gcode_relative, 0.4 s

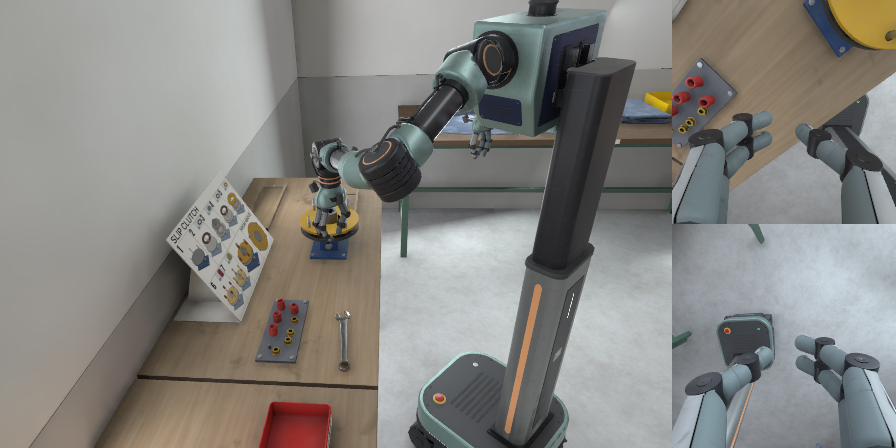R 363 -322 1040, 0 0 -100, 0 -100 0, 22, tips 0 -20 145, 12 19 146, -12 19 147. L 339 430 1035, -1 0 -100, -4 -100 0, 22, tips 0 20 145, 12 -19 147, -12 -19 147. Base. Camera -503 1142 1699, 66 -56 -50, -67 -74 -4

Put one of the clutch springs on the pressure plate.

T1 G91 G1 X-0.4 Y0.2 Z0.2 A0.0 B0.0 C0.0 S21.9
T2 G91 G1 X-0.9 Y8.2 Z-3.0 A0.0 B0.0 C0.0 S33.6
T2 M100 (thumb) 0.0 8.7 -0.1
T2 M100 (index) 0.0 -9.2 0.3
T2 M100 (middle) 0.0 -10.0 0.6
